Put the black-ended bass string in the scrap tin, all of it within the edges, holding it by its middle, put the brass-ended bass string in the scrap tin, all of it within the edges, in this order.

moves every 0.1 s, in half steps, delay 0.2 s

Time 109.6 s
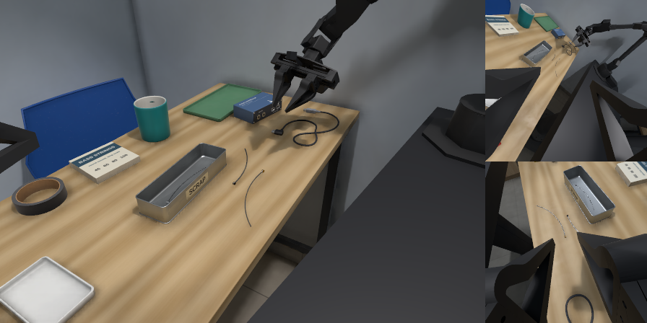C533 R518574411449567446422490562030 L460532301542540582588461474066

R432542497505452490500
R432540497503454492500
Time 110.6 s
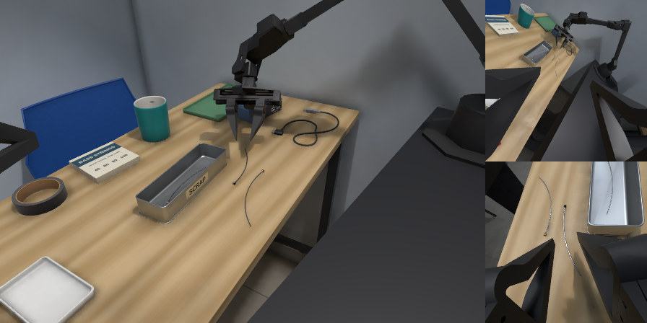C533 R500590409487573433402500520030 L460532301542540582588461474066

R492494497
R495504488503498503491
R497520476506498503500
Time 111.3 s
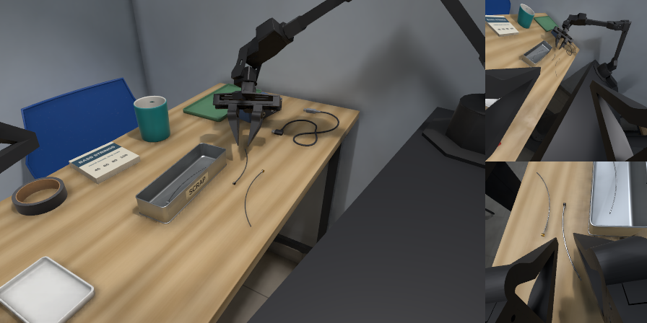C533 R500595406487575435402499519021 L460532301542540582588461474066

R497528494
R494516497
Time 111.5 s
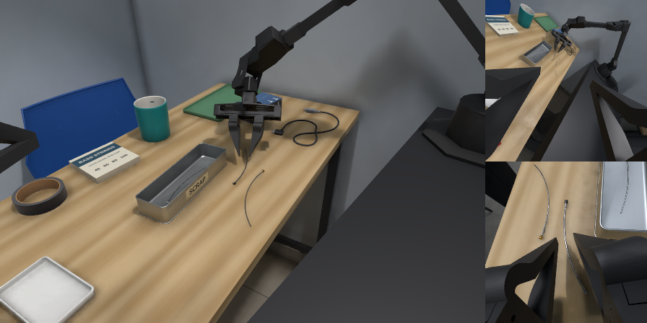C533 R501599403488576436402499518021 L460532301542540582588461474066

hold
hold
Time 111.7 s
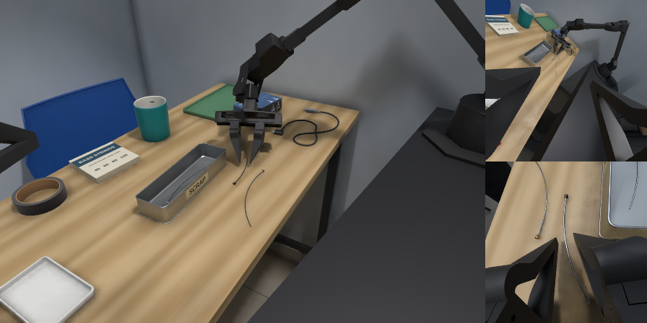C533 R501602403487576436402499519021 L460532301542540582588461474066

R494492500
R493488501501500501500
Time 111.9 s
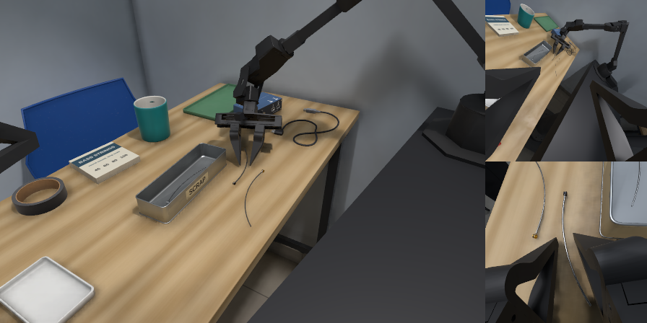C533 R501603403487576436402499519021 L460532301542540582588461474066

R494486503
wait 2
R491490502503500503484
R493494504
hold
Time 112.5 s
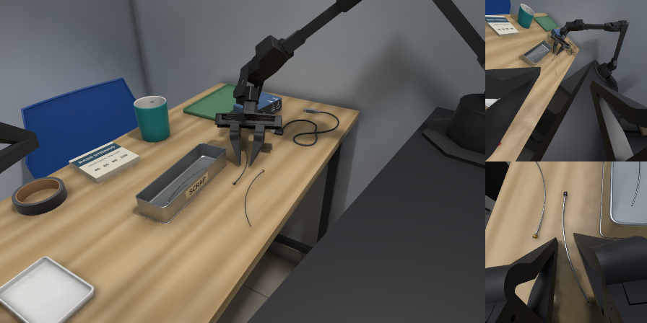C533 R501603403487576436402499519021 L460532301542540582588461474066

R493496501
hold
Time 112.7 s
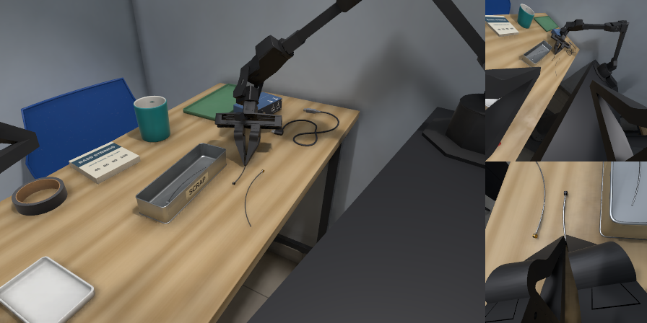C533 R501603403487576436402499519002 L460532301542540582588461474066

hold
R493482501
R491464502
R486436499
R478402496501502504500
R457368488500506508500
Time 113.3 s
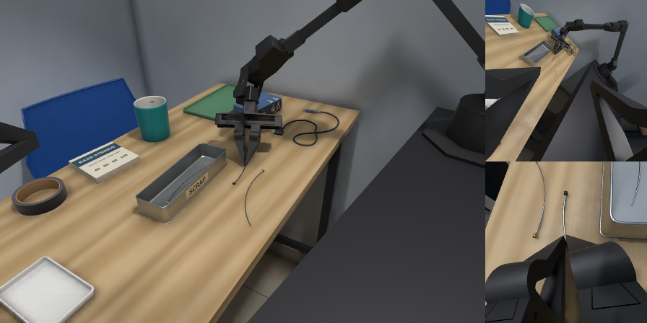C533 R502602403488576436402500519002 L460532301542540582588461474066

R436352480500512511500
R416358468498516513500
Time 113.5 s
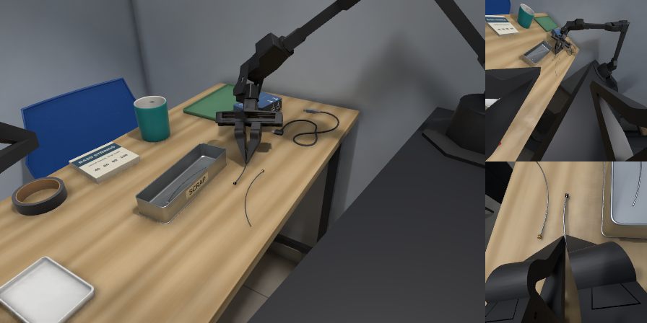C533 R501598403489576436402503521002 L460532301542540582588461474066

R401372458497520511500
R389396444495522513500
